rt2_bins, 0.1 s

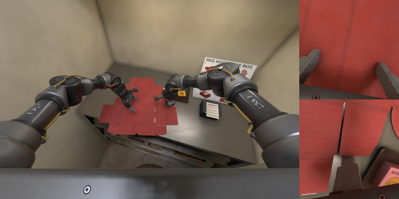R 610 -131 869, 30 -3 -95, 89 37 27, 0. L 590 109 868, -2 -40 -91, -100 5 0, 96. Base. Head 0 54. Camera 118 -2 1593, 58 0 -81, 0 -100 0

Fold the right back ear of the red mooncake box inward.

0 128 128 129 132 127 117 255 128 128 128 128 128 128 31 128 128 128 128 128
